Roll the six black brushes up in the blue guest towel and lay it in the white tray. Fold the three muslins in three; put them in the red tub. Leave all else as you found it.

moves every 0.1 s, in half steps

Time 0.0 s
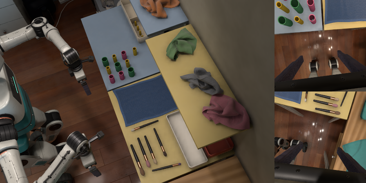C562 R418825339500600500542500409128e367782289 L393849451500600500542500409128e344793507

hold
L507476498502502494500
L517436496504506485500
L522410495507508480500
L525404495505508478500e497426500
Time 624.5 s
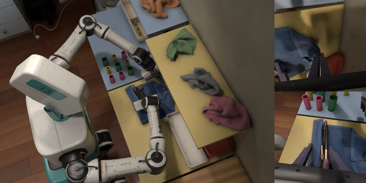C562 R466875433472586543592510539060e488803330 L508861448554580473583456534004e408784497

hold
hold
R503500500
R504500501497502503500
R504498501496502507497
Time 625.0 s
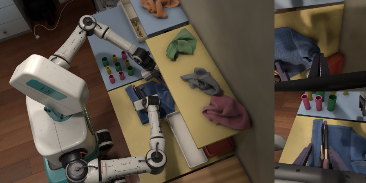C562 R467875433471586542592512538060e488803330 L508861448554580473583456534004e408784497

R503498503495500509509
R505498504495500509508
R503498503497500510500
R504498501497500510500
R504498501495500509500
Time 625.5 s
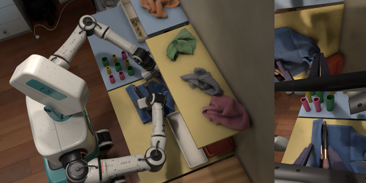C562 R468874433463585538590522537058e487805333 L508861448554580473583456534004e408784497

R504498501495500509500
R503498503497500510500
R505498504497500510497
R506498502495500509500
R504498501495500509500
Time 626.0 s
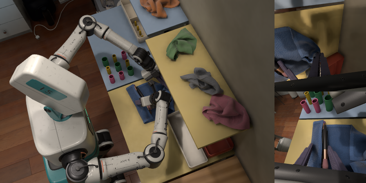C562 R469873434456583535588531537054e485806337 L508861448554580473583456534004e408784497

R504498501495500509500
R503498503496500507500
R503500503499500504500
hold
hold
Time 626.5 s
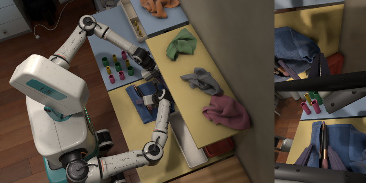C562 R470873434451581533586537536054e484807340 L508861448554580473583456534004e408784497

hold
R503500500500500500507
R504498501498500499512
R503496503500500497500e503488503
R502496501501500498513
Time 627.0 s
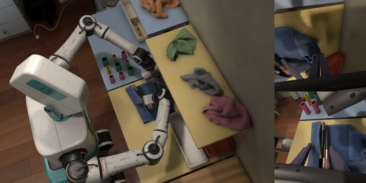C562 R470872434452582533586536536067e484806340 L508862448554580473583456534004e408784497

R501494498503500497500
R500490500502500494500
R501484498504500493500
R498480496505500488495
R496474492507500485500
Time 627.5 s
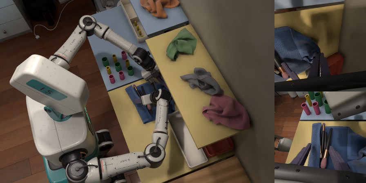C562 R470868434459584536589528537068e486803337 L508861448554580473583456534004e408784497

R496472489508500481490
R493478489510500479500
R489486491510500479489
R482494490512500479500e509472468
R475498489514500478484e507476467
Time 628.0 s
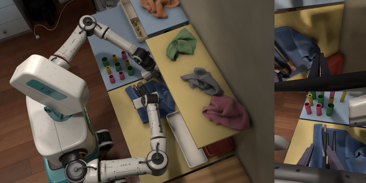C562 R468864431474586544592508538047e489796327 L508862448554580473583456534004e408784497

R469498484517500477500e505484463 L497492500504500495500
R465498483518500479487 L493484499506500490500
R465498483520498480500 L490478497508498488500
R469498487520498480495 L490476494509498487500
R477500491518498481500 L488472492509498487500
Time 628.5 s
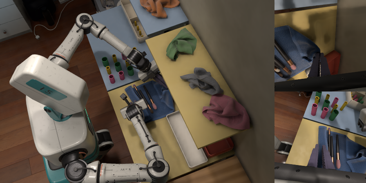C562 R458864427493580560590480538012e490794318 L506856447562576479578446532004e405782499

R484502494516498485497 L484472494509498487500
R490508497513498485500 L482470493509498489500
R491512498512498486500 L481470492506498492500
R493516499512498489500 L479470490504498498500
R494518500512498489500 L477470491503498503500
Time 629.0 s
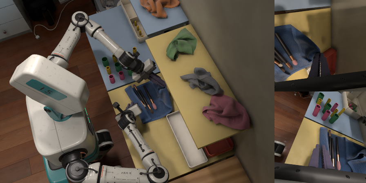C562 R455866426501572569586464536009e489803314 L501848445567573485573439530004e400780501

R495520503509498489500e492532494 L473470488502496507500
R495522503508498491497e491530498 L468472486501496511500
R496522505509498492500e491532492 L468472486501496514500
R496522502508498494500e489532491 L468476486501496514500
R497520503507498495500 L466478484500498516500
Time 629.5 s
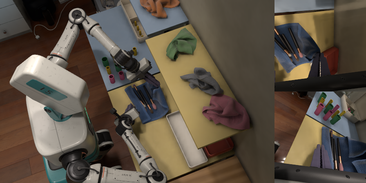C562 R454872427505566575582455534002e486812312 L492841441559580488578447532004e399774501

R497516503504498495500 L465482486500498516500
R499510502503500497500 L466484487500496516500
L468486486500496516500e506478492
R500500500 L469490487499498517500e508478491
L471492488499498517500e506480492
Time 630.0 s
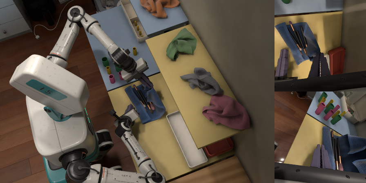C562 R453874427506565576582453534002e485816311 L483837437547588489585460535004e400768499

L473492488498498514500
L475494489498498514500
L477496491498498514500
L481496492498500512500
L488498495499500507500
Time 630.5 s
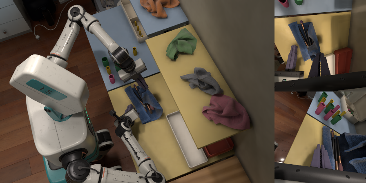C562 R453874427506565576582453534002e485816311 L477835435536592488588470536004e401766498

hold
hold
hold
hold
hold
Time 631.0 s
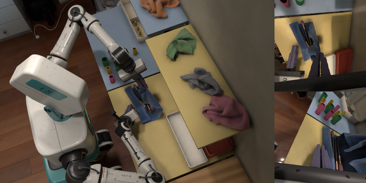C562 R453874427506565576582453534002e485815311 L477836435536593488588471537004e402765497

hold
hold
hold
hold
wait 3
R502500501
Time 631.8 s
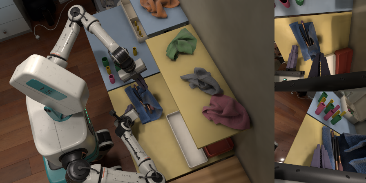C562 R453874427506565576582453534002e485815311 L477836435536593488588471537004e402766497

R506500502
R507498504
R507498504
R507500504
R510500503
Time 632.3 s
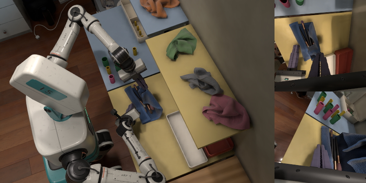C562 R455874428506565576582453534002e485815311 L477836435536593488588471537004e402766497

R510500503
R509500505
R509500505
R510498503
R510500503
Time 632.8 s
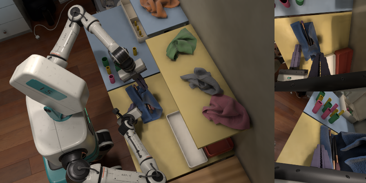C562 R458874429506565576582453534002e486813312 L477836435536593488588471537004e402766497

R510500503
R509500505
R507500504
R506500502
R506500502
